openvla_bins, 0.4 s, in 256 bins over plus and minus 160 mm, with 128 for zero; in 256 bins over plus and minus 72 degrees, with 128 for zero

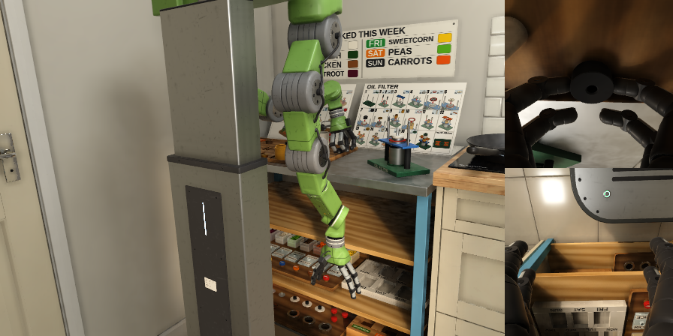R 276 392 1345, 6 97 25, -76 -12 63, 126, tips 18 -74 147, 18 74 147, -18 74 147, -18 -74 147. L 383 -63 1650, 25 96 8, 64 -23 73, 35, tips 18 27 130, 18 -23 130, -18 -20 129, -18 20 129. Base. Camera 1247, -6 -97 -25

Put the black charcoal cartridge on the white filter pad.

128 128 128 128 128 128 255 128 128 128 128 128 128 128 128 128 128 128 128 128 126 128 128 128 128 39 128 125 128 128 129 129 128 130 128 128 126 128 128 128 128
